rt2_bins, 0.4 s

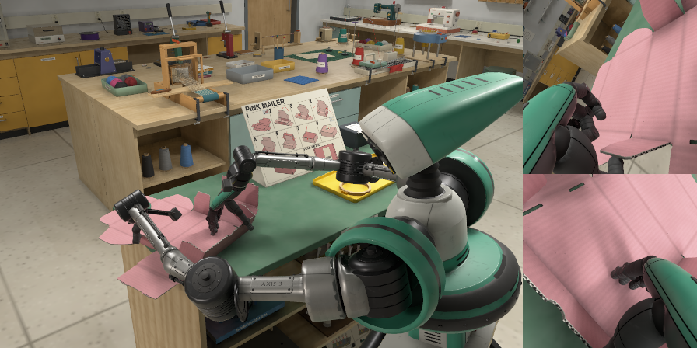R 577 -21 35, -30 -11 -95, 91 27 -31, 96, tips 15 -14 122, 21 107 124, 4 108 125, -12 108 121, -29 106 101. L 753 161 55, 32 -4 -95, -59 77 -23, 29, tips 16 -16 107, 16 -77 108, 6 -43 75, -10 -40 66, -21 -39 60. Base. Camera -133 835 734, 52 -74 -43, -82 -58 0

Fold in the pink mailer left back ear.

0 128 128 128 128 128 128 0 128 129 128 128 128 128 128 128 128 128 128 128 128 128 128 129 93 127 126 127 128 181 128 128 128 128 128 128 128 128 128 128 128 128 128 128 128 128 128 128
